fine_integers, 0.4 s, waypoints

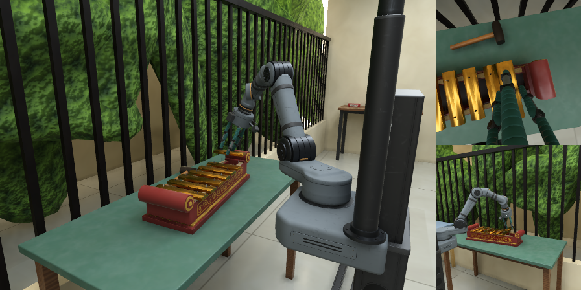R 580 -340 170, 41 3 -91, 51 -84 20, 52. Base. Camera -95 873 526, 50 -83 -24, -86 -51 -1
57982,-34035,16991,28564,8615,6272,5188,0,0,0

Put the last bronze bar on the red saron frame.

58005,-35649,15811,28510,8397,6367,4009,0,-12,1
